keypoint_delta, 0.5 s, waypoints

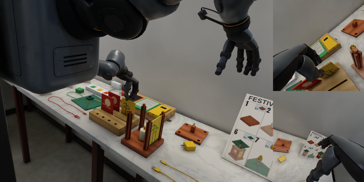R 314 132 591, 0 100 0, 89 0 46, 96, tips 17 -13 122, 29 106 123, 6 107 125, -18 107 121. L 5 383 892, -1 100 0, -64 -1 -77, 21, tips 17 -28 124, 25 -65 124, 6 -66 124, -13 -40 66. Base. Camera 537, 4 36 93, 99 -10 0

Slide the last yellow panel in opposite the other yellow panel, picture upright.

R500500500 L500527499502501504496501497t500499500i500501500m500501500r500500500 B500500500
